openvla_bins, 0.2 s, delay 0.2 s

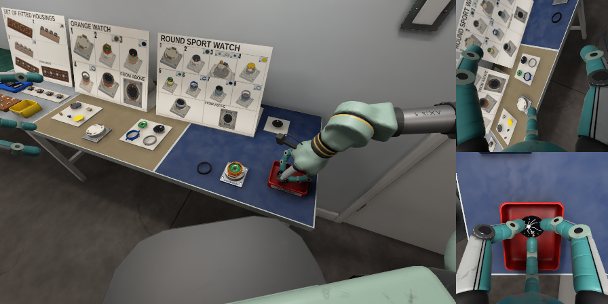R 173 70 561, -32 52 79, 75 -38 55, 27, tips 0 -20 145, 20 11 145, -19 11 146. L -400 -68 378, 66 3 75, 43 81 -41, 142, tips 0 82 147, 71 -41 147, -71 -41 147. Base. Camera 498, 0 -65 -76

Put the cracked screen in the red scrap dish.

128 128 128 128 128 128 47 128 120 130 136 132 131 119 134 131 128 128 128 128 128 128 255 128 128 128 128 128 128 128 128 128 128 128 128
